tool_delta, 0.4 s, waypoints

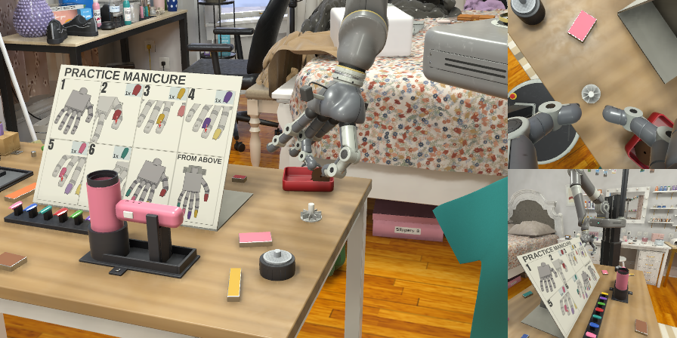R 114 465 1223, -31 93 -19, -54 0 84, 26, tips 0 -26 158, 30 123 159, 0 23 160, -30 124 158. Base. Camera 558, -1 35 94, 100 2 0

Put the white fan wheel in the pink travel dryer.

R498502503499501503501t500500500i500503497m500500500r500501498 B500500500
